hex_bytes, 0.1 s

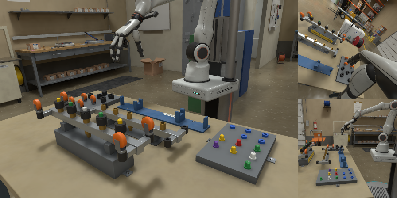R -113 153 1138, 0 100 0, -79 0 -61, 136, tips 21 -16 175, 33 148 177, 9 149 178, -14 57 94, -30 56 85. Base. Camera 402, -2 33 94, 100 5 0

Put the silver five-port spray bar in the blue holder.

80080080080080080000080080080080080080080080080080080080080080080084C8EB801
